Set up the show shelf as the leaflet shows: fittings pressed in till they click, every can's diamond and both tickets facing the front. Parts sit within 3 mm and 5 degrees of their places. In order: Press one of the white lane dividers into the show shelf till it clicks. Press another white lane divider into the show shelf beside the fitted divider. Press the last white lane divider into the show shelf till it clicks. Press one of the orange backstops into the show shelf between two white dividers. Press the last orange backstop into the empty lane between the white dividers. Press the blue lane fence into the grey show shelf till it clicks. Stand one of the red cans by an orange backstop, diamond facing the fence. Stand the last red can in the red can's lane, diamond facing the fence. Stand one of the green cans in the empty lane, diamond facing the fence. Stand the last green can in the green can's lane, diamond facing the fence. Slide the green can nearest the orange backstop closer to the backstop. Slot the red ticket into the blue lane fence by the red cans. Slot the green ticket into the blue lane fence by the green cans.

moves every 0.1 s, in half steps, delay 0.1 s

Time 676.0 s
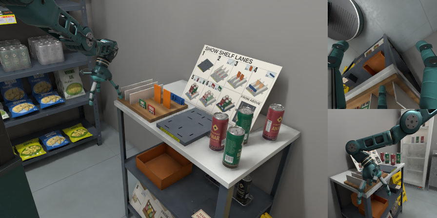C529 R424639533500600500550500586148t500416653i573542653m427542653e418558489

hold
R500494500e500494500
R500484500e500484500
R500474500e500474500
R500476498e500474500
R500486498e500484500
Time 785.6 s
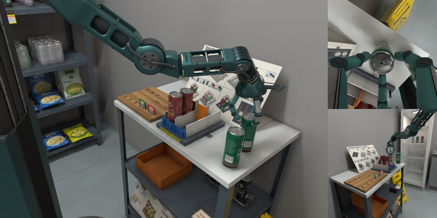C529 R573614443512599500424510436058t500462653i532519653m468518653e487556430

Ri495497500m505497500
Ri499500500m505497500
Rm505497500
Rm502499500
Rt500509497i489493496m509495496
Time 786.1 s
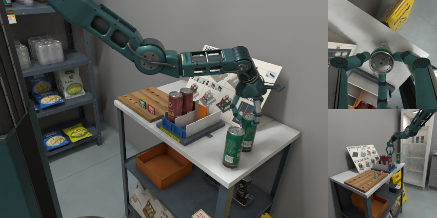C529 R574614443512599500424510436052t500462653i530517653m474515653e487556430

Rt500517495i479488492m517490492
Rt500522492i473484487m524486487
R498496500t500521493
R494484502500498500500i475485488
R487468509500496500500i475485488
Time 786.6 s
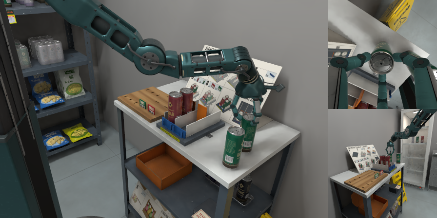C529 R573614443512599500424509436047t500464652i528516652m476514652e487556430

R467452520500494498500i475485488
R444446532500490500500
R426442539500482500500
R417440544500476502500
R413442548500468502500
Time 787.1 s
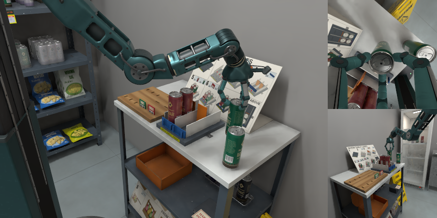C529 R560601451513599501432510427047t500464652i528516652m476514652e479565432

R413446550500462502500
R414458556500454502500
R416472562500448502500
R428488559500452502500
R445500548500462500500i475484487
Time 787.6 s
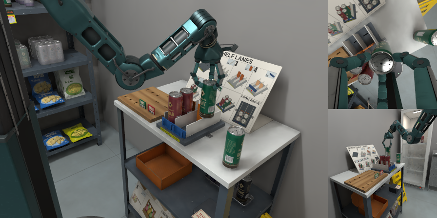C529 R537590466511599506466509406047t500464652i528516652m476514652e471571436

R466514532502474500500i475484487
R481520517502486502500i475484487
R492512507i475484488
Ri475484488
Ri475484488
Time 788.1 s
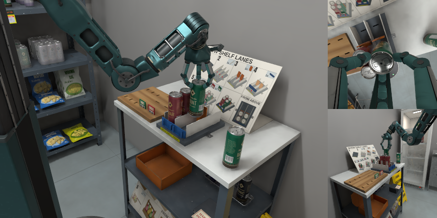C529 R530594472510599508482509402047t500464652i528516652m476514652e467574438

Ri475484488
Ri475484488
Ri475484487
R500500500502498500500i476484487
R502502504502496500500i476484488
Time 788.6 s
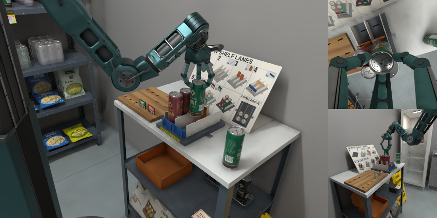C529 R530594472510599508482510402047t500464652i528516652m476514652e467574438

R503504508502496498500i476483488
R503506510504494498500i476483488
R501512508i476483488
R500520504i476483488
R498528500i476483488
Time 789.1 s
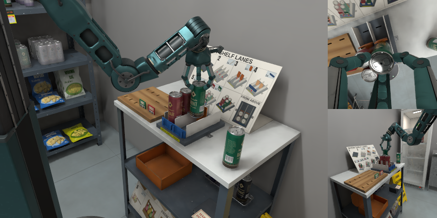C529 R531597474510599511486512402047t500464652i528516652m476514652e467574438

R500530498i476483488
R500532498i476483488
R498530500i476483488
R498528500i476483488
R500522500i476483488
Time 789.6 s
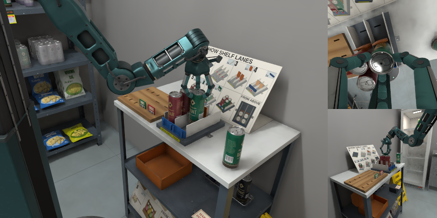C529 R531606474510599511486512402047t500464652i528516652m476514652e463576438

R500518500i476483488
R498512500i476483488
R498506500i476483488
Ri476483488
Ri476483488m522487489
